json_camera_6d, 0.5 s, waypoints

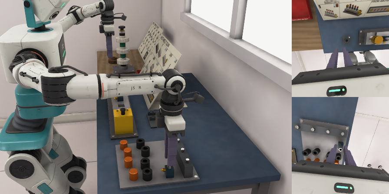R 76 192 899, 1 91 42, 16 42 -90, 28. L -194 -227 1538, 1 91 42, 23 41 -88, 21. Base. Camera 627, -1 -90 -43
{"right": {"position": [0.076, 0.192, 0.899], "rotation": [0.987, -0.076, 0.143, 0.162, 0.415, -0.895], "gripper": 0.028}, "left": {"position": [-0.194, -0.227, 1.538], "rotation": [0.972, -0.107, 0.209, 0.235, 0.410, -0.881], "gripper": 0.021}, "base": [0.000, 0.000, 0.000]}

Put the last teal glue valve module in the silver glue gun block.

{"right": {"position": [0.076, 0.194, 0.900], "rotation": [0.987, -0.075, 0.142, 0.160, 0.414, -0.896], "gripper": 0.000}, "left": {"position": [-0.193, -0.227, 1.537], "rotation": [0.970, -0.109, 0.218, 0.244, 0.409, -0.879], "gripper": 0.021}, "base": [0.000, 0.000, 0.000]}
